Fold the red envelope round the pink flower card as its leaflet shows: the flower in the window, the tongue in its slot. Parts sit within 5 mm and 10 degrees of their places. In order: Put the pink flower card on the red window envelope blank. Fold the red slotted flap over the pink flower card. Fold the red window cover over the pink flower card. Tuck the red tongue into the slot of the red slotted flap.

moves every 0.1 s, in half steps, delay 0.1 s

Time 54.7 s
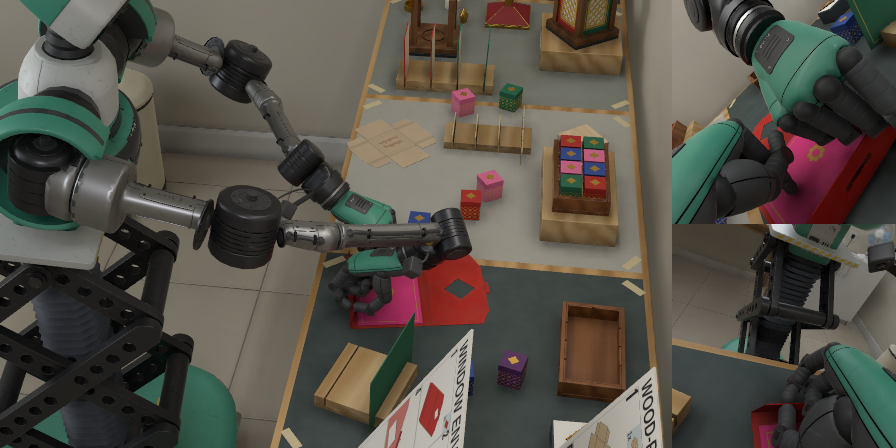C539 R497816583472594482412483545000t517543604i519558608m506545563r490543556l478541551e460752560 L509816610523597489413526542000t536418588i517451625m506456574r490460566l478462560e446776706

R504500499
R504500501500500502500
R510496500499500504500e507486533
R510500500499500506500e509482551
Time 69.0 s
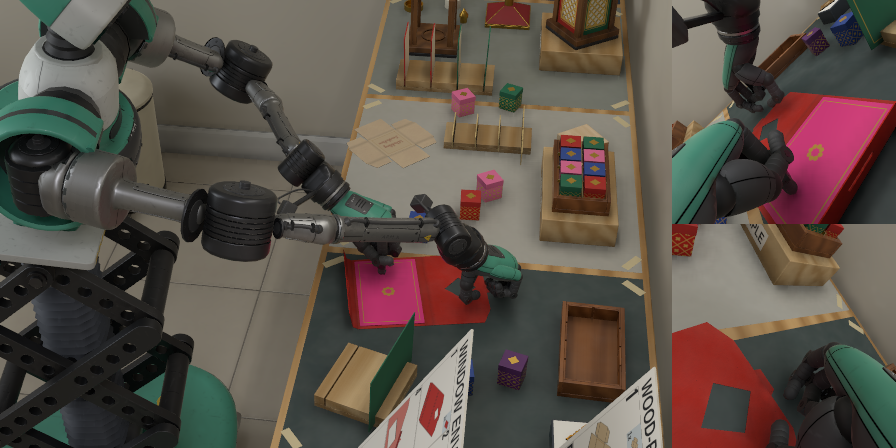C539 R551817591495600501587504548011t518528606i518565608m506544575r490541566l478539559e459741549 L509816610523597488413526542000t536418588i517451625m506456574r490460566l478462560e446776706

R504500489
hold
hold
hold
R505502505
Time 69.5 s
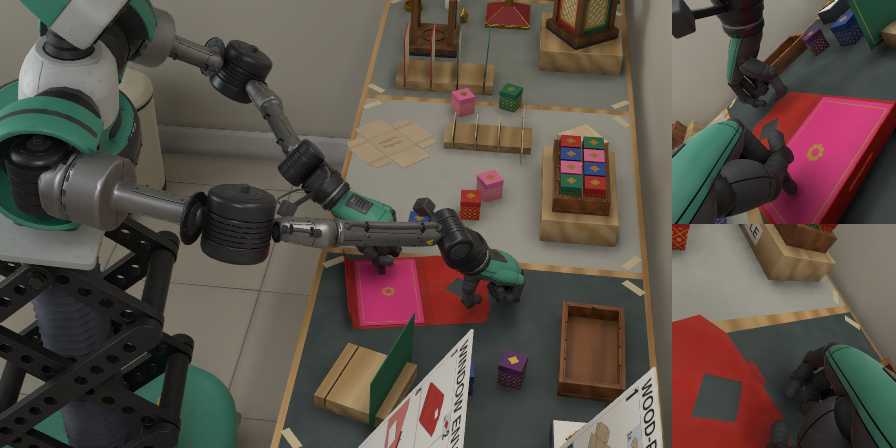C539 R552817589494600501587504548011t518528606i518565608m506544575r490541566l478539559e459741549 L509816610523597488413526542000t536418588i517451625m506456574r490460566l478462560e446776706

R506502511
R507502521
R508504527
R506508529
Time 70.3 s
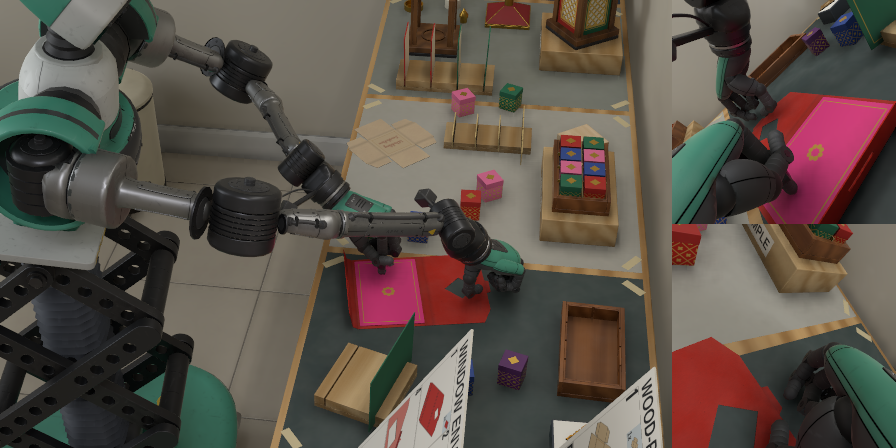C539 R553818597494600501587504549011t518528606i518565608m506544575r490541566l478539559e460743555 L509816610523597488413526542000t536418588i517451625m506456574r490460566l478462560e446776706

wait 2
R502502500
R502504500
R502506500
hold
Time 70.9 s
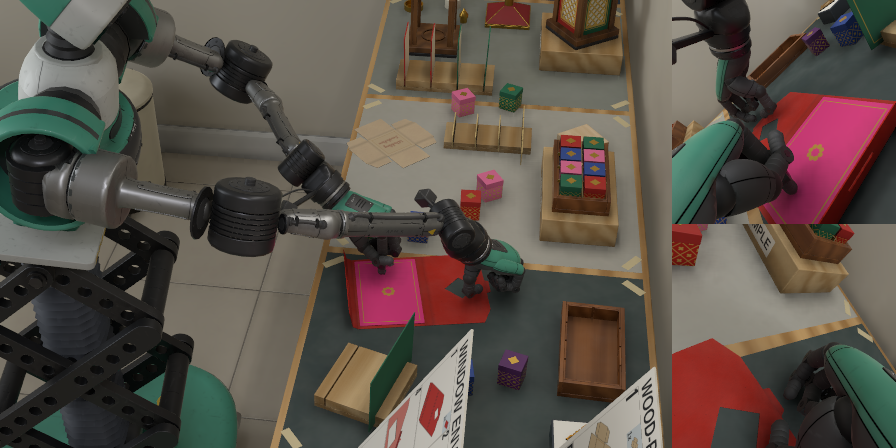C539 R553819597495600501587504548011t518528606i518565608m506544575r490541566l478539559e460744555 L509816610523597488413526542000t536418588i517451625m506456574r490460566l478462560e446776706

R502504500
R502506500
hold
R502506500
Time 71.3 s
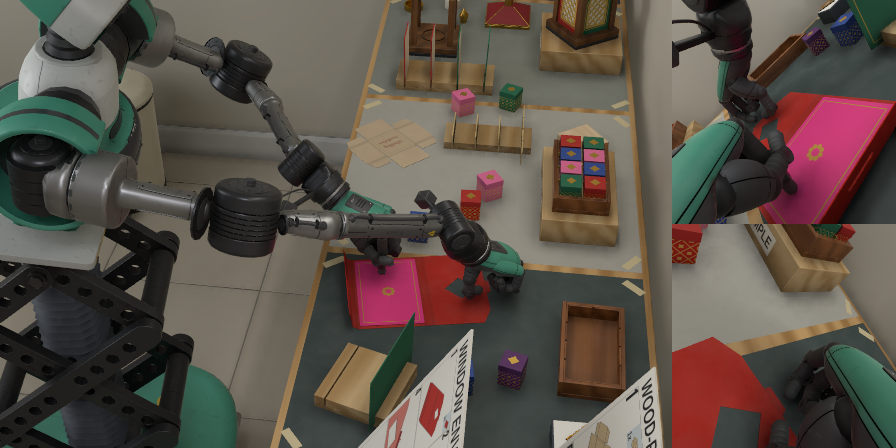C539 R553820597495600501587504548011t518528606i518565608m506544575r490541566l478539559e460744556 L509816610523597488413526542000t536418588i517451625m506456574r490460566l478462560e446776706

R502506500
R500506500
R500506500
R502502500
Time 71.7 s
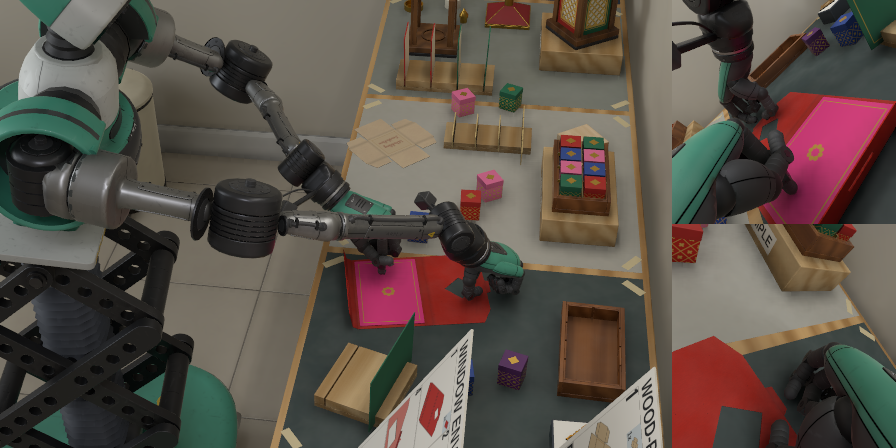C539 R553820597495600501587504548011t518528606i518565608m506544575r490541566l478539559e460744556 L509816610523597489413526542000t536418588i517451625m506456574r490460566l478462560e446776706

hold
Ri499501500
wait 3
R500504498
hold
R500504498500502502500
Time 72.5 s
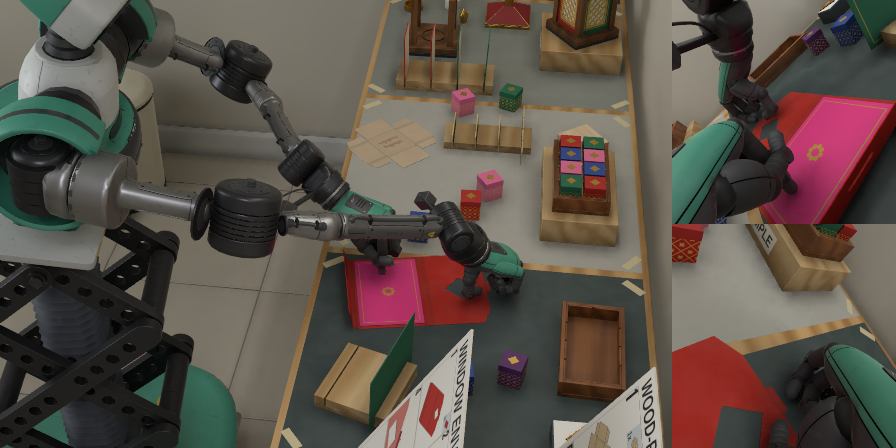C539 R552820597495600501587504549012t518528606i517566607m506544575r490541566l478539559e460744556 L509816610523597488413526542000t536418588i517451625m506456574r490460566l478462560e446776706

hold
hold
Ri500499501
R500504500
hold
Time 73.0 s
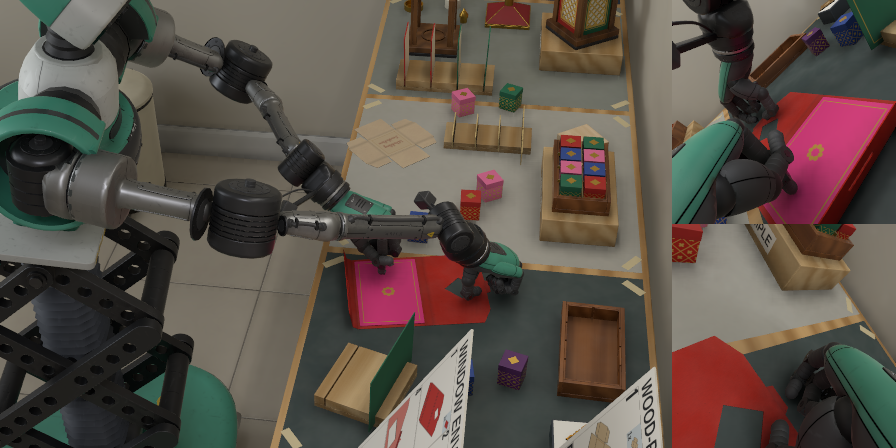C539 R552820597494600501588505548011t518528606i517566608m506544575r490541566l478539559e460744555 L509816610523597488413526542000t536418588i517451625m506456574r490460566l478462560e446776706

R500504498
R498504498
hold
R498504498
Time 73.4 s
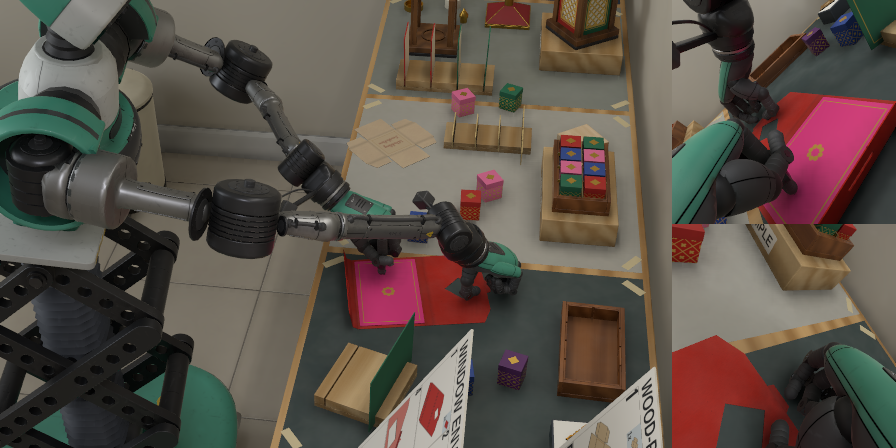C539 R552820597494600501588505548011t518528606i517566608m506544575r490541566l478539559e460744555 L509816610523597488413526542000t536418588i517451625m506456574r490460566l478462560e446776706

hold
R498504500
R498504500
hold
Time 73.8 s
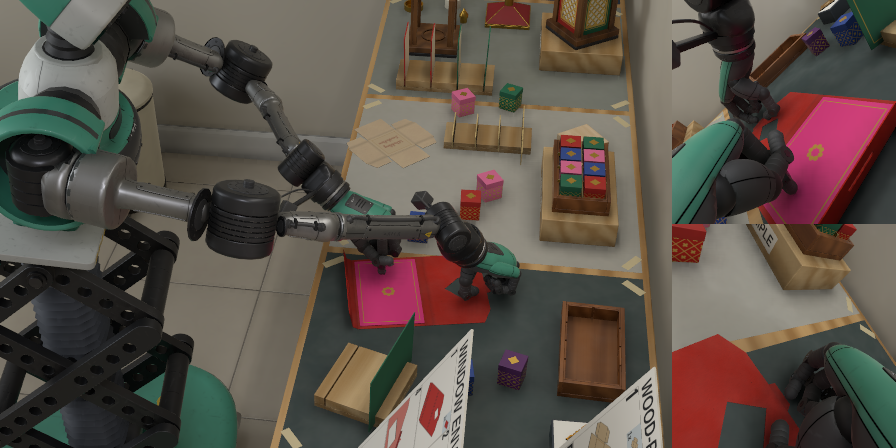C539 R551820597494600501588504548011t518528606i517566608m506544575r490541566l478539559e460743554 L509816610523597488413526542000t536418588i517451625m506456574r490460566l478462560e446776706

R498506500
R496506501
R502504500
hold
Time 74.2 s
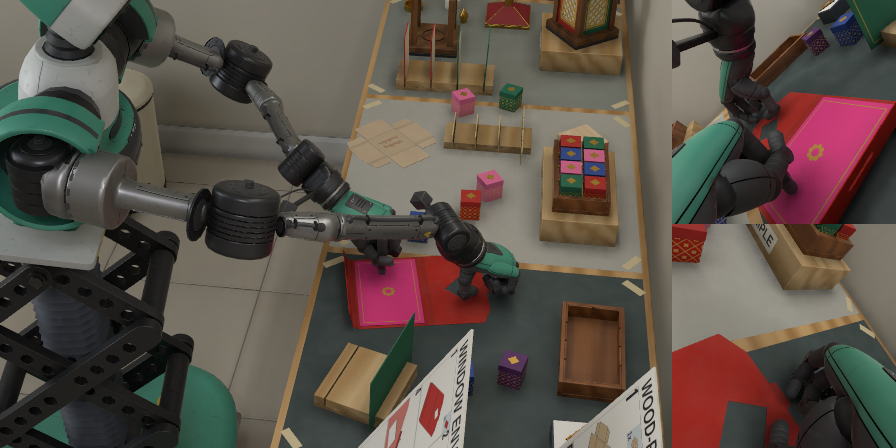C539 R551820597494600501588504548012t518528606i517567608m506544575r490541566l478539559e460743553 L509816610523597488413526542000t536418588i517451625m506456574r490460566l478462560e446776706

hold
Ri500499499
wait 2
R500504500i500498500
R500504500500500498500
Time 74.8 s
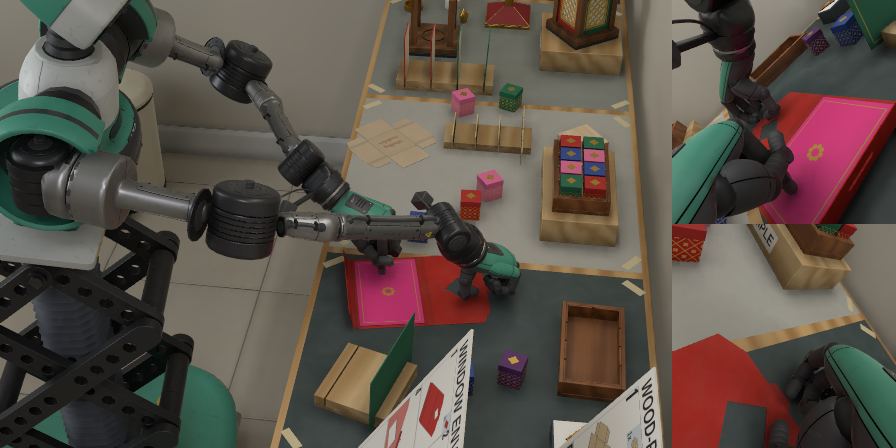C539 R551820597494600501588505548012t518528606i517566607m506544575r490541566l478539559e460743553 L509816610523597488413526542000t536418588i517451625m506456574r490460566l478462560e446776706

R500504500500500492500
R498504498501500485500
R496502499501500484500
R496502499501500484500
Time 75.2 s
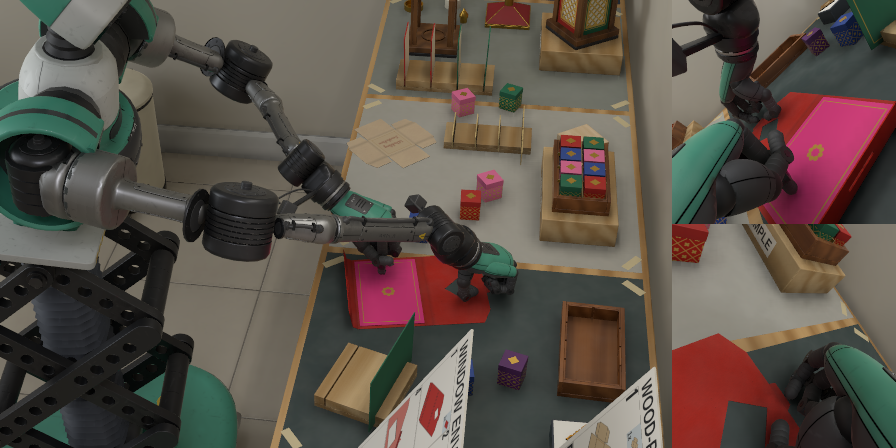C539 R551820597502600501588498548011t518529606i517566608m506544575r490541566l478539559e459742550 L509816610523597488413526542000t536418588i517451625m506456574r490460566l478462560e446776706

R496502499501500484500i500497499
R494502499501498485500t500499501
R496504501502498491500
hold
